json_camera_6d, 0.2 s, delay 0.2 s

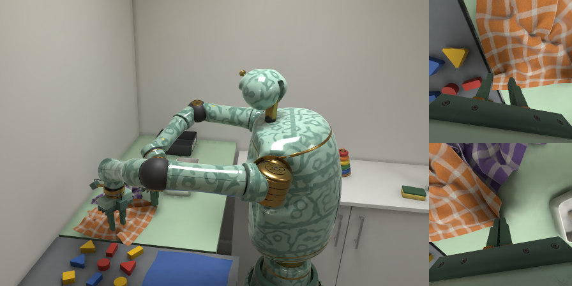R -232 231 1495, -3 91 41, 36 -37 86, 2. L -335 280 1325, -3 91 41, 63 -30 72, 34. Base. Camera 857, 3 -91 -40
{"right": {"position": [-0.232, 0.231, 1.495], "rotation": [-0.933, -0.175, 0.316, 0.360, -0.371, 0.856], "gripper": 0.002}, "left": {"position": [-0.335, 0.280, 1.325], "rotation": [-0.780, -0.275, 0.563, 0.626, -0.304, 0.718], "gripper": 0.034}, "base": [0.000, 0.000, 0.000]}

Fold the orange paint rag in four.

{"right": {"position": [-0.228, 0.232, 1.497], "rotation": [-0.922, -0.185, 0.341, 0.386, -0.366, 0.847], "gripper": 0.000}, "left": {"position": [-0.332, 0.279, 1.326], "rotation": [-0.841, -0.242, 0.484, 0.540, -0.331, 0.773], "gripper": 0.034}, "base": [0.000, 0.000, 0.000]}
